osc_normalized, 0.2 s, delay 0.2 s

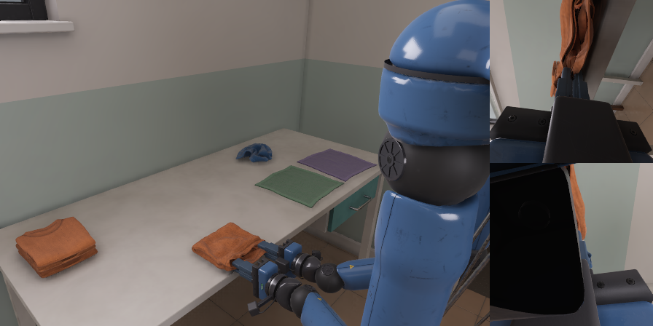R 532 -59 821, 100 1 -9, 9 0 100, 7. L 532 52 820, 100 0 -8, -8 0 -100, 5. Base. Camera -14 640 1484, 61 -68 -40, -74 -68 2

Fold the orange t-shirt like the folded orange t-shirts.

[-0.071, -0.002, -0.015, -0.005, -0.014, 0.000, 0.85, -0.078, 0.001, -0.011, -0.007, -0.009, 0.000, 0.96, 0.000, 0.000, 0.000]
